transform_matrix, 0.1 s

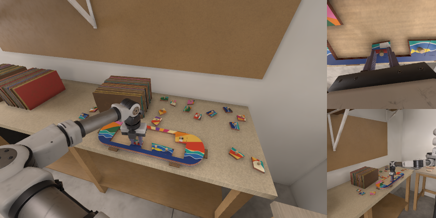R 661 234 37, 1 0 -100, 9 -100 0, 31. Base. Head 11 39. Camera 254 16 606, 77 15 -63, 19 -98 0
matrix: 0.996 0.088 0.010 0.661 0.088 -0.996 0.004 0.234 0.010 -0.003 -1.000 0.037; gripper: 0.031
base: 0.000 0.000 0.000
head: 0.190 0.678

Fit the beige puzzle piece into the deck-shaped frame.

matrix: 0.996 0.088 0.010 0.662 0.088 -0.996 0.004 0.233 0.010 -0.004 -1.000 0.044; gripper: 0.035
